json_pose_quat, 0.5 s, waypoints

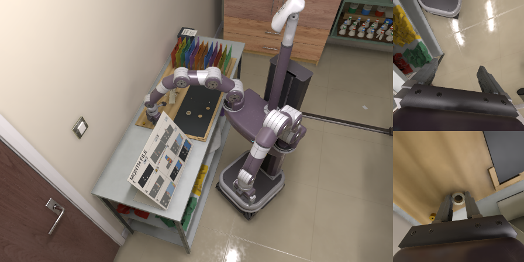R 428 -512 24, 0 0 -100, -18 98 0, 31. L 403 228 114, 0 0 -100, 0 100 0, 94. Base. Camera 885 560 1482, -34 -47 -81, -76 65 -6
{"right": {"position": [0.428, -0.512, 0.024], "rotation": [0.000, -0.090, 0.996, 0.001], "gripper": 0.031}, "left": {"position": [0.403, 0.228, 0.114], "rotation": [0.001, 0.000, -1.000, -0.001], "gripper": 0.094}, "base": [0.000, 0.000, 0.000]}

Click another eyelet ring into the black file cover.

{"right": {"position": [0.397, -0.484, 0.065], "gripper": 0.022}}
